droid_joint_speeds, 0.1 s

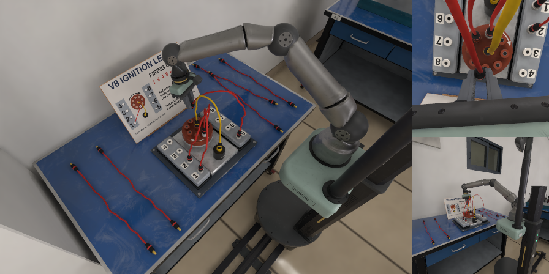R joints -6 52 48 67 -28 89 -145, 540 301 1019, -25 -7 -96, -23 97 -1, 15. Torso joints 526. Base. Camera 12 725 1768, 41 -39 -82, -69 -72 0

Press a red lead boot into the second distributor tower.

[-0.38, 0.32, 0.01, -0.53, 0.11, 0.74, -0.17, 1.00, -0.001, 0.000, 0.000, 0.00]
